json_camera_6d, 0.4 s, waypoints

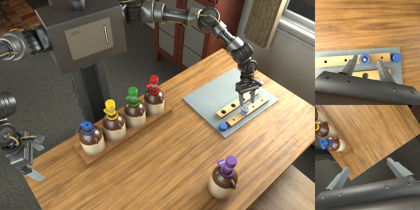R -406 197 942, 24 57 78, 28 73 -62, 110. L 481 -15 1470, 14 88 45, -93 27 -24, 57. Base. Camera 1234, 0 -65 -76
{"right": {"position": [-0.406, 0.197, 0.942], "rotation": [0.927, -0.374, -0.015, 0.284, 0.729, -0.622], "gripper": 0.110}, "left": {"position": [0.481, -0.015, 1.470], "rotation": [0.329, 0.387, -0.862, -0.934, 0.267, -0.237], "gripper": 0.057}, "base": [0.000, 0.000, 0.000]}

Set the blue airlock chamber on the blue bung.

{"right": {"position": [-0.406, 0.197, 0.942], "rotation": [0.927, -0.375, -0.015, 0.284, 0.728, -0.623], "gripper": 0.110}, "left": {"position": [0.485, 0.020, 1.515], "rotation": [0.338, 0.382, -0.860, -0.929, 0.279, -0.241], "gripper": 0.057}, "base": [0.000, 0.000, 0.000]}
